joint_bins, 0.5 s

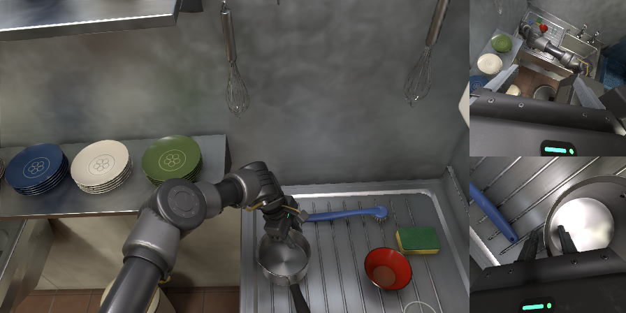R joints 86 8 131 52 35 34 125, 583 -571 926, -14 -34 -93, -93 37 0, 40. L joints 152 18 -73 83 -67 56 -56, 312 -24 1660, 7 -68 -73, -98 -18 7, 110. Torso joints 867. Camera 82 -525 1873, 64 10 -76, 2 -99 -11

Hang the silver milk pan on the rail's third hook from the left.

127 129 129 126 128 130 128 0 128 128 128 128 128 128 128 255 128
